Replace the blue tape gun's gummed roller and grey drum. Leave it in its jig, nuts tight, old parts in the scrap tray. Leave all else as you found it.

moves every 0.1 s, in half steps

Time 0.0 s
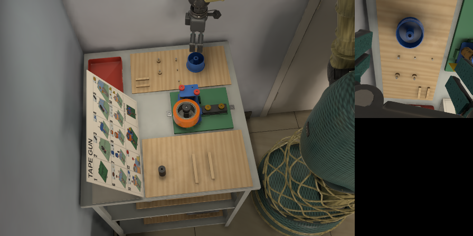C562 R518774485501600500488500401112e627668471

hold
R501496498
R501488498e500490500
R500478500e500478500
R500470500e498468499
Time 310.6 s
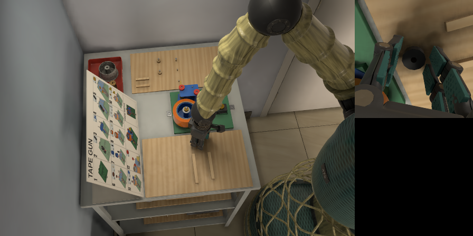C562 R519816393500600500453500412043e552642393

hold
R500500500500500500478
hold
hold
hold
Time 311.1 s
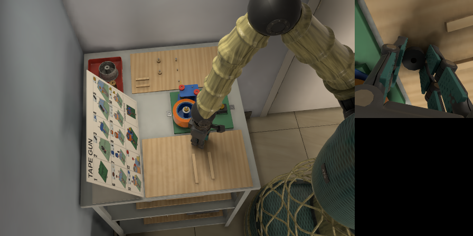C562 R519816393500600500453500412031e551642393

hold
hold
R500486500
R500470500
R499448502500498500500
R496432507500492500500
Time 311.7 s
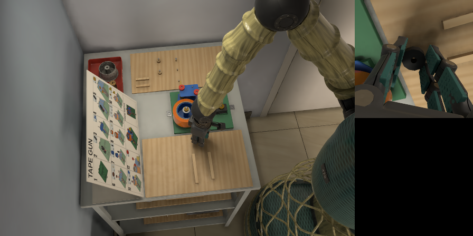C562 R519810393500600500453500412031e557637394

R488422517500482500500
R482424528500474500500e559458543
R478438533501470498500e544470551
R476454534503466499500e529482552
R474468533502466501500e519492551
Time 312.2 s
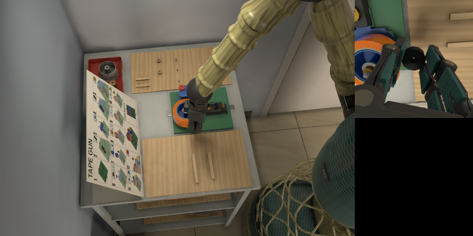C562 R514791400500600500476500403031e570627405

R476476534500466500500e513498549
R478480535500466500500e511502550
R476482534502466501500e508504551
R476486532502466501500e506506551
R476486532500466500500e504508550
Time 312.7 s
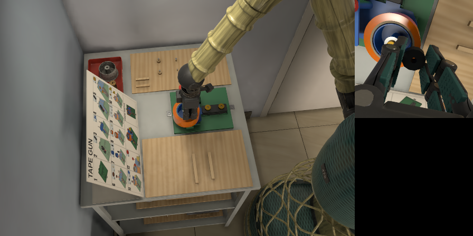C562 R508786409500600500506500400031e573627420

R476488532500466500500e504510550
R478490533500468500500e504512550
R483492524502476501500e502510537
R489494515502486501500e501506522
R494496504500492500500e501502509
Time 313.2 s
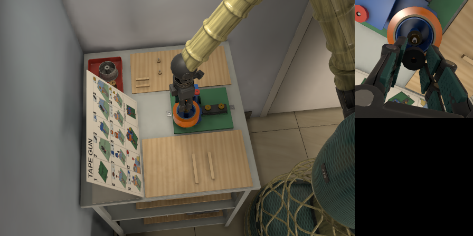C562 R503784417500600500533500406031e574630432

R500500500500498500500e499500502
hold
hold
R504504501
R508510503
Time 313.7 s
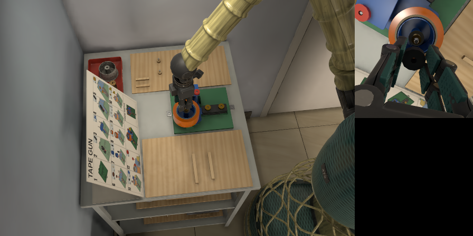C562 R503784417500600500534500406031e574630432

R512514502
R511514504
R511512504
R511510504
R508508503
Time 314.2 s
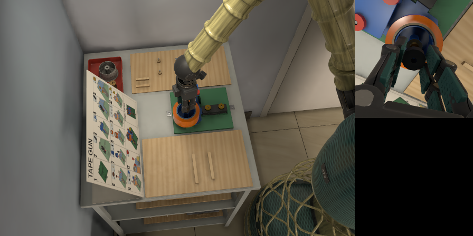C562 R506788419500600500534500406031e573631432

R506506502
R504506501
R500508500
R501510498
R501510498
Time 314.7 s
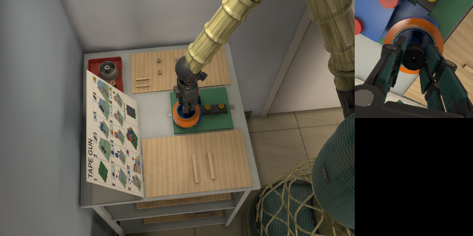C562 R506790419500600500534500406031e572632432

R500510500
R500510500
R500512500
hold
hold
R500498500
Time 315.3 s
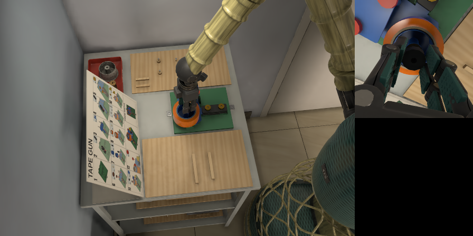C562 R507791419500600500534500406031e571632432

R498484499
R492470497
R487462494
R484472490
R482488490
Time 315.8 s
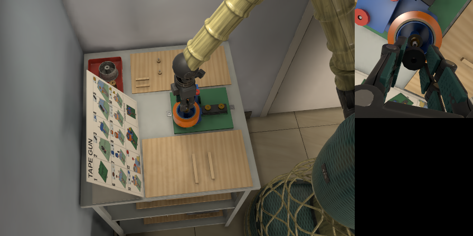C562 R504784417500600500534500406031e575630432

R487496494
hold
hold
hold
R504506501
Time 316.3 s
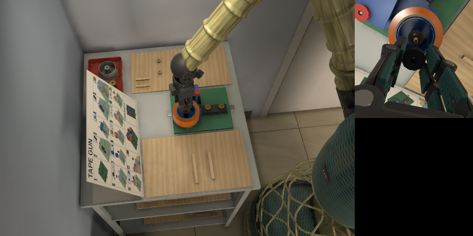C562 R503784417500600500534500406031e574630431

R508512503
R509514503
R511514504
R511512504
R511512504
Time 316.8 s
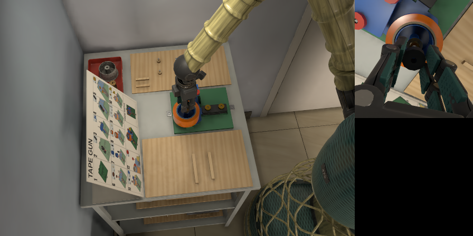C562 R505787418500600500534500406031e573631432

R509508503
R506506502
R502506501
R500508500
R500510500
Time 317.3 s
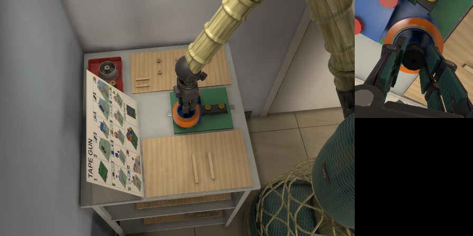C562 R506790419500600500534500406031e572631431

R500510500
R500510500
R500510500
R500508500
hold
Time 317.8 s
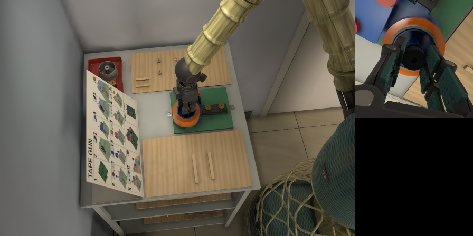C562 R506792419500600500534500406031e570633432

hold
R502500501500544500500
R502502501500588500500
R500502500500604500500
R502502501500606500500
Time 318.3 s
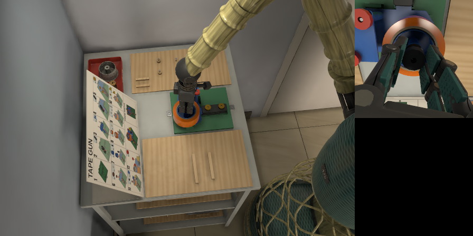C562 R506792419500600500473500404031e568631420

R501502503500606500500e487496426
R502502501500604500500
R502502501500604500500
R501502503498606499500
R501502503498606499500
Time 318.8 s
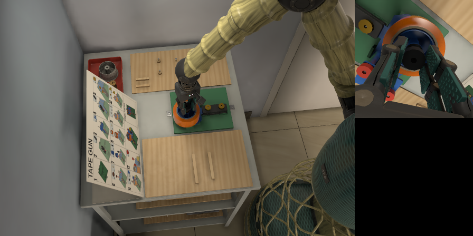C562 R506792419500600500405500470031e565630400

R501502503500606500500
R501504503500606500500
R502504501500606500500
R503504503500606500500e485522419
R503504503500602500500
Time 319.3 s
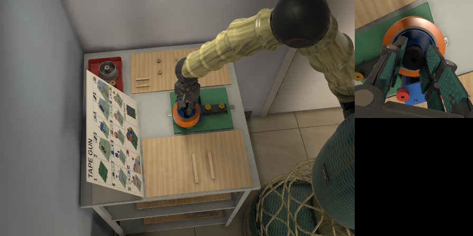C562 R506792419500600499423500563031e561634379

R504504501501572498500
R504504501501538498513
R504504501500516500500
hold
hold
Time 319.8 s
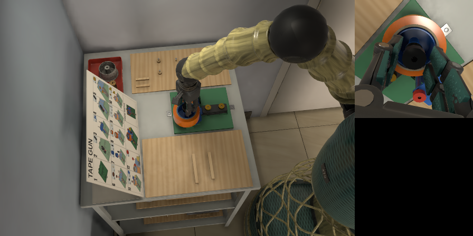C562 R506793419499600500442500582044e560637371

R499498497503492499500
R500498500503454499500
R500500500500414500500
R501500503500396500500
R501498503500392500500
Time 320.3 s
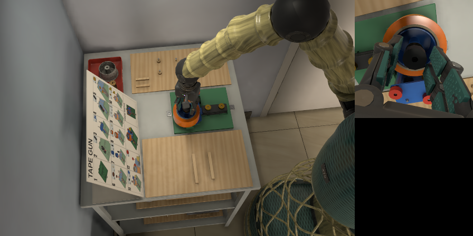C562 R506793419500600500409500540044e561634382

R499498497500392500500e516480590
R499498497500394500500
R500500500500394500500
R500498500500394500500
R501498498500392500500
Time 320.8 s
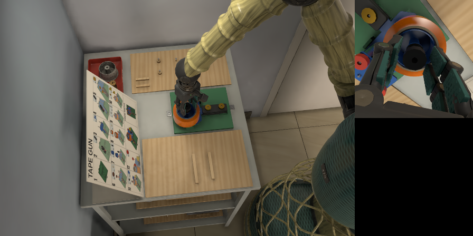C562 R506792419500600500425500434044e565630404

R501500498502394501500
R500500500502396501500
R500498500500394500500
R500498500500394500500e515510587
R500500500500392500500
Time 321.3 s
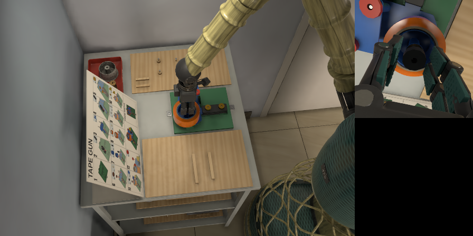C562 R506792419500600500517500401044e569631425

R500500500500392500500
R501500498502394501500
R501500498502396501500
R503500499500394500500
R500500500500394500500e517542594
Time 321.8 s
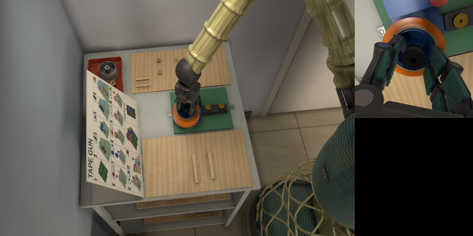C562 R506792419500600500593500463044e573638448

R500500500500398500500
R500498500500430500500
R501498498502462501500
R501500496502484501500
hold
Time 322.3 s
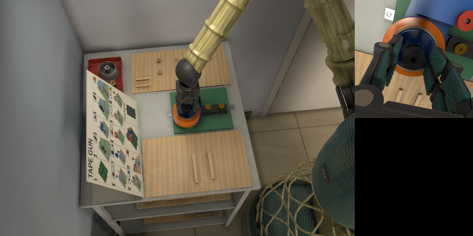C562 R506792419500600500600500510044e575645461

R500500500
R499500502500502500477
hold
R501498498
hold
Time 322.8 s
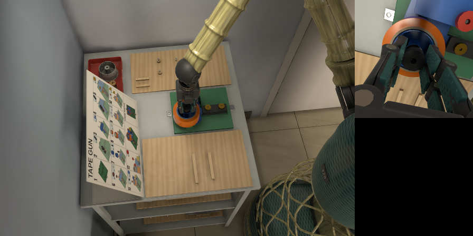C562 R506792419500600500600500509031e575645461

R503498499500508500500
R503498499498546499500
R501498498498586499500e490468442
R501500498500604500500
R501500498500608500500
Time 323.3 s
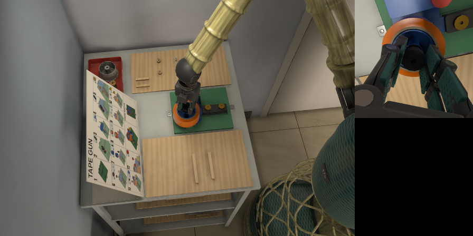C562 R506792419500600500585500448031e573639450

R501500498501608498500
R500500500501608498500
R500500500501606498500
R500500500500606500500e487484426
R500500500498606499500
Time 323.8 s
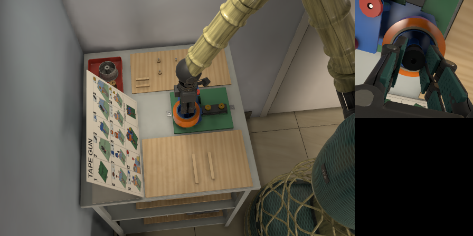C562 R506792419499600500509500400031e569632426

R500500500498606499500
R500500500498608499500
R500500500498608499500
R501502503500606500500
R501502503500608500500
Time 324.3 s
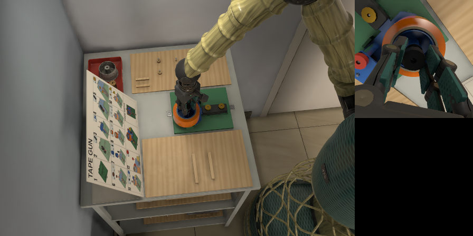C562 R506792418500600500414500449030e565630405

R501502503500608500500
R503502503500606500500
R503502503500606500500
R503502503500608500500
R503502503500608500500
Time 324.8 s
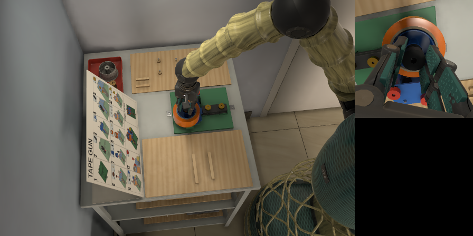C562 R506792418500600499407500538030e562633384

R503502503501602498500
R503502503503572499500
R504502501503538499513
hold
R502502501500502500500
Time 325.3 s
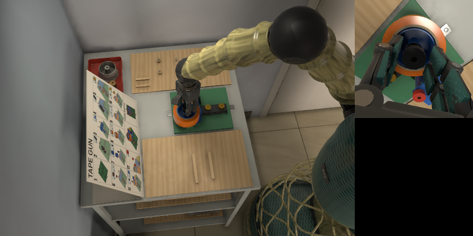C562 R506793419500600500442500582044e559638370

hold
hold
hold
hold
R500500500501454498500
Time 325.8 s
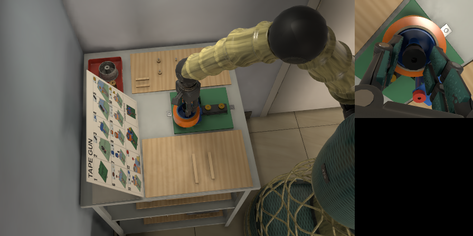C562 R506793419500600500439500579044e559638371

R500498500503410499500
R501498503500394500500e518470591
R502498501500392500500
R501500498500392500500
R499500497500392500500
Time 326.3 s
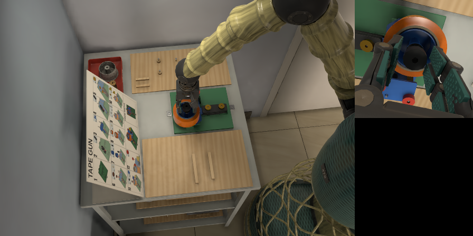C562 R506793419500600500401500490044e563632392

R500498500500394500500
R500498500500394500500
R501498498500392500500
R501500498500392500500
R500500500500394500500
